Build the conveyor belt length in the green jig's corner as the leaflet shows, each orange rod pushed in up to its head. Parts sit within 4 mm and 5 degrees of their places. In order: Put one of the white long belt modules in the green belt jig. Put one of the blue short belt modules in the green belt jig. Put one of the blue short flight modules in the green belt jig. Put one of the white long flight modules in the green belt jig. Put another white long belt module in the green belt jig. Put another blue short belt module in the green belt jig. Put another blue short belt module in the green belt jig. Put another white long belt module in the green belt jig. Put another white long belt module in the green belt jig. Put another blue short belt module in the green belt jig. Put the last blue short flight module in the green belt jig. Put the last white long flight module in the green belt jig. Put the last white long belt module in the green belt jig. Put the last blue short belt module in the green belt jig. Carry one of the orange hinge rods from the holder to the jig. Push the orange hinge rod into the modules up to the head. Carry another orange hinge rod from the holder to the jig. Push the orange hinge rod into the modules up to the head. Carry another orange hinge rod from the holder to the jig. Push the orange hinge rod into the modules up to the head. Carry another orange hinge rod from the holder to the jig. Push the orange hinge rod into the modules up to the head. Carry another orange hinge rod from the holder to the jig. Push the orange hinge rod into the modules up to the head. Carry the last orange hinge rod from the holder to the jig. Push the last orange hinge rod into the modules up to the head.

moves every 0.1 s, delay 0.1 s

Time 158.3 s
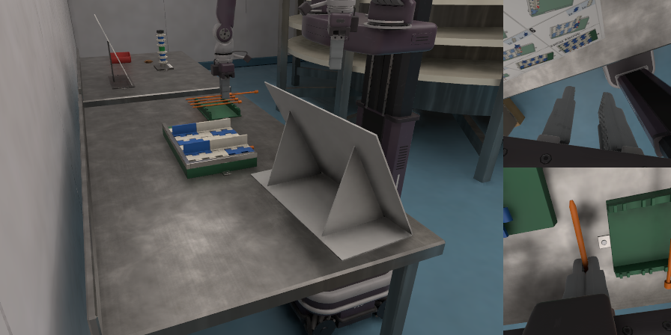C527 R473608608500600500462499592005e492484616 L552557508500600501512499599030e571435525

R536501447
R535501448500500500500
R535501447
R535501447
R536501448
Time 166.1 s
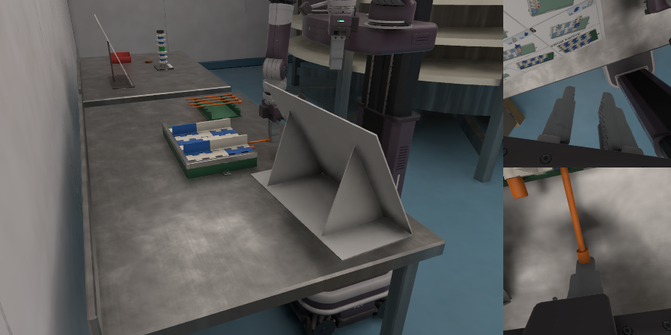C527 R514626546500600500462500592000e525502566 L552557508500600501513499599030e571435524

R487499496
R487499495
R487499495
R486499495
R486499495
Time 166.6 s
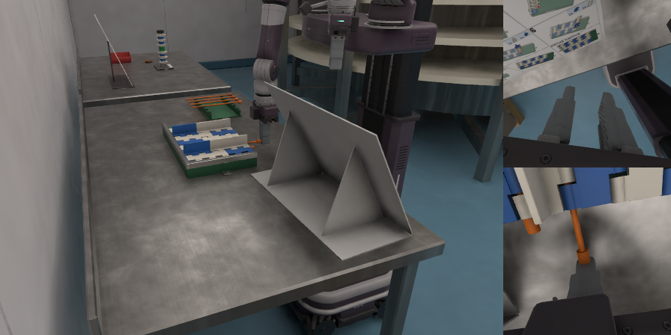C527 R507626543500600500462500592000e522504567 L552557508500600501512499599030e571435524

R487500496
R486499495
R486499495
R488499496
R491499497
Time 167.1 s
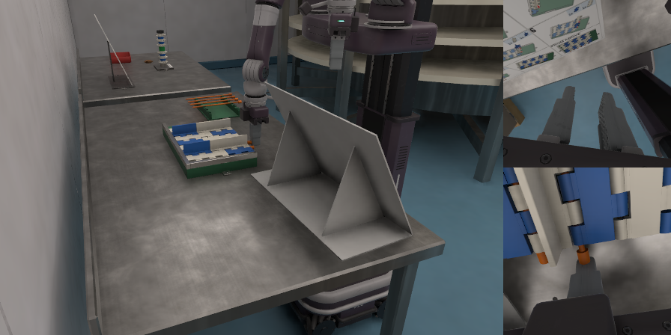C527 R499626540500600500462500592000e518507568 L552557508500600501513499599030e571435524

R495499499
hold
R498498499499500500500
hold
hold
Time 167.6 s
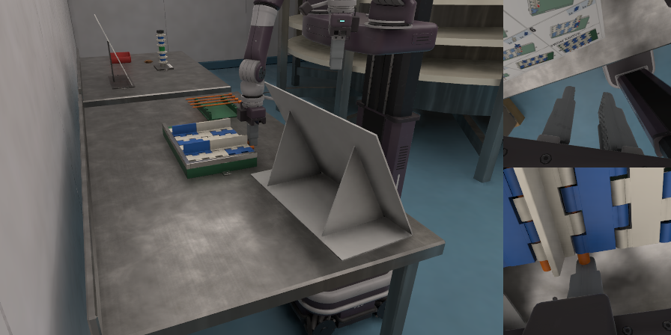C527 R498626539500600500461500592000e517508568 L553557508500600501512499599030e571435524

R504493502
R509484505
R511469508
R508459513500500500510
R497463527500500500506
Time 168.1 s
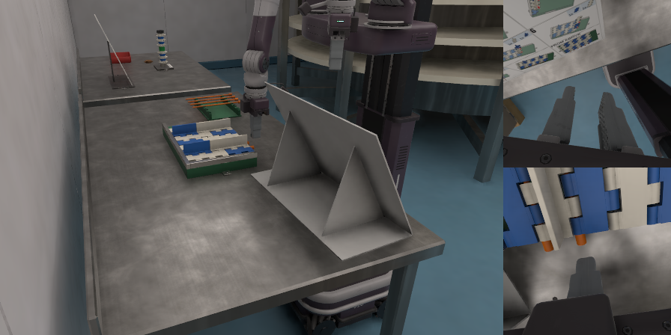C527 R500619541500600500462500592000e518500569 L552557508500600501513499599030e571435524

R485475543501500500508
R476489553
R472498557501500499509
R470502559
R470502559500500500503
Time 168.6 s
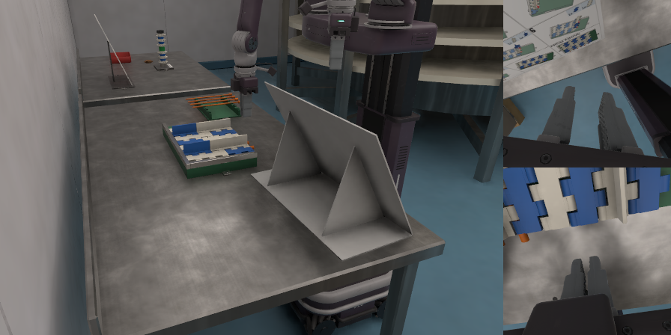C527 R491609564500600500461501592008e511487581 L552557508500600501513499599030e571435524

R470502559
R470502559501500501503
R470502559
R470502558501500500503
R469502558
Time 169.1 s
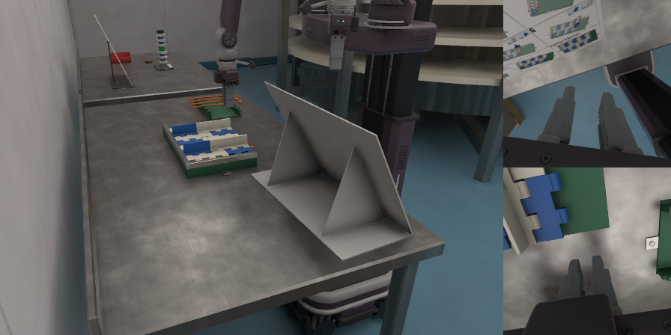C527 R476610591500600499461501592014e496487601 L552557508500600501512499599030e571435524

R469503558501500501503
R469502559
R471502559501500501503
R470502557
R472502554
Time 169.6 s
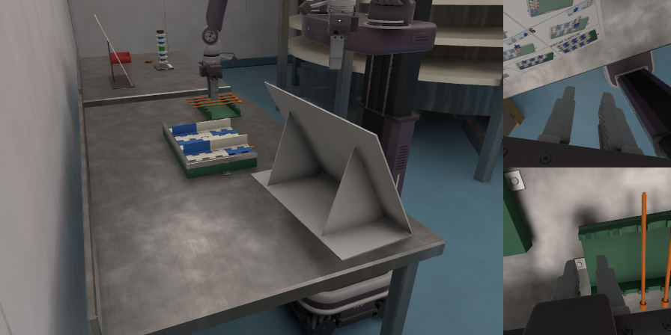C527 R459611624500600499461501592023e488490624 L552557508500600501512499599030e571435524

R478501543
R486501529
R493500515
hold
hold
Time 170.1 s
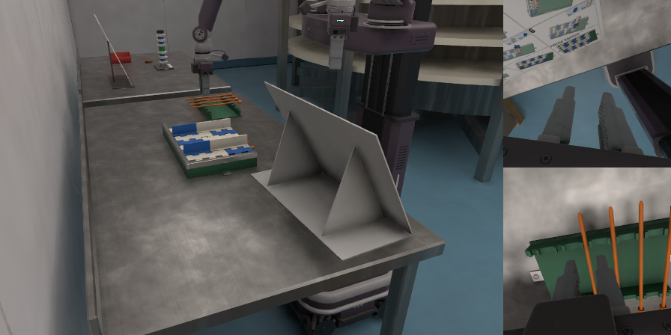C527 R450612640500600500461500592023e485495637 L552557509500600501512499599030e571435524

hold
hold
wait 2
R502500499
hold
hold
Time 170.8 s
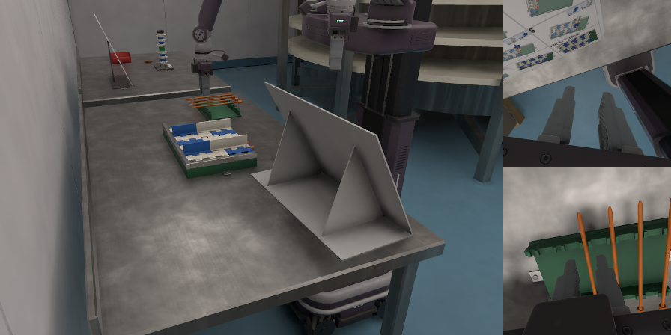C527 R450612640500600500461500592023e485495637 L552557508500600501513499599030e571435524

hold
R505507502
R510517504
R512525505
R511527504500501500500
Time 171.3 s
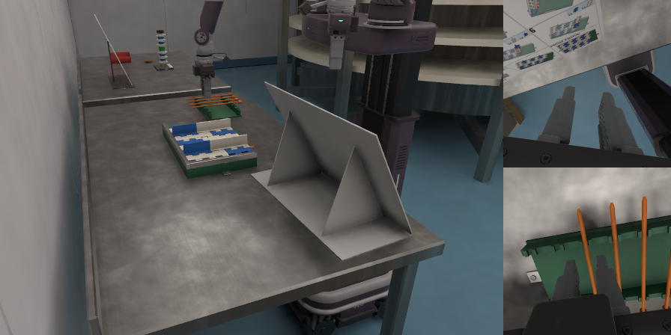C527 R452616640500600500461500592023e485497637 L552557508500600501513499599030e571435524

R508524503
R504518501
R502510500
hold
R501499500
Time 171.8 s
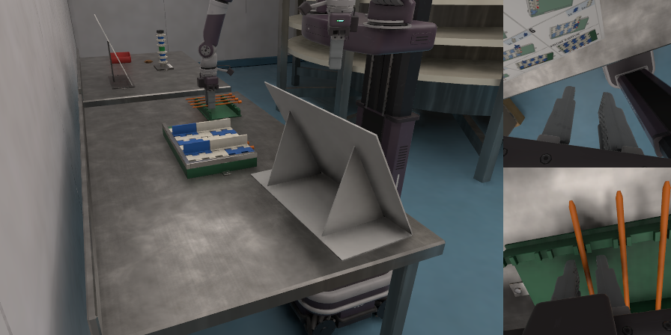C527 R455627642500600500462500592023e484507639 L552557508500600501512499599030e571435524

hold
R501499500500500500477
R501499500
hold
hold
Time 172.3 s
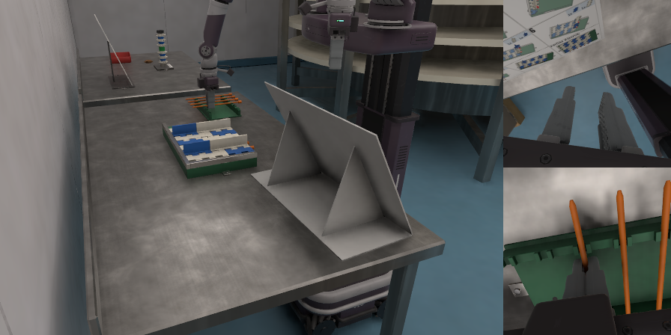C527 R455627642500600500462500592005e484507639 L552557508500600501512499599030e571435524

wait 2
R501490500
R501481500
R501469499
R503462497
R510462486
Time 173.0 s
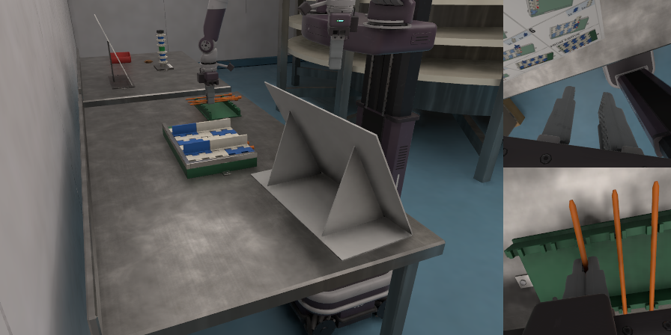C527 R455620642499600500462500592005e485500638 L552557508500600501512499599030e571435524

R519469472
R528482458
R532494450
R535500447
R536501447
